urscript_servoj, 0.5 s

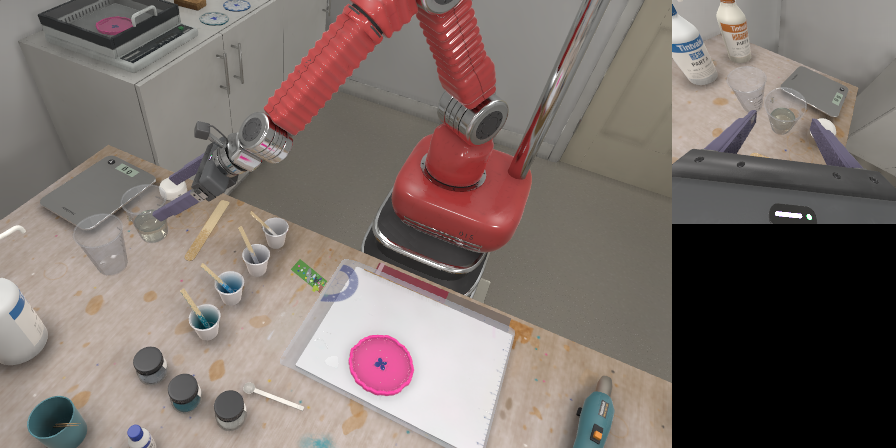R joints 34 27 107 -90 25 -68, 545 -493 128, 30 -71 -64, -92 -39 0, 100. Camera 1065 101 843, -64 -26 -73, -44 89 7
servoj([0.5956, 0.4760, 1.8691, -1.5677, 0.4299, -1.1812])
rq_move(55)

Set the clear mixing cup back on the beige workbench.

servoj([0.5695, 0.3691, 1.9076, -1.3989, 0.4560, -1.3464])
